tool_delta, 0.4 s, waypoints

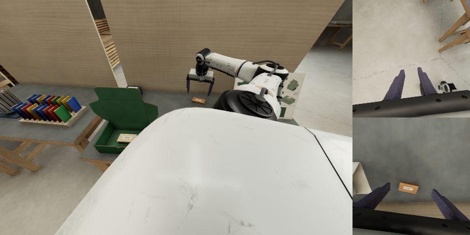R 151 434 694, 6 95 29, -96 -2 28, 128. L -391 226 -290, -27 96 9, 28 -1 96, 40. Base. Head -70 44. Camera 1361, 0 70 72, 100 0 0

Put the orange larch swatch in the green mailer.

R451496608506495510500 L500500500500500500500 E501500
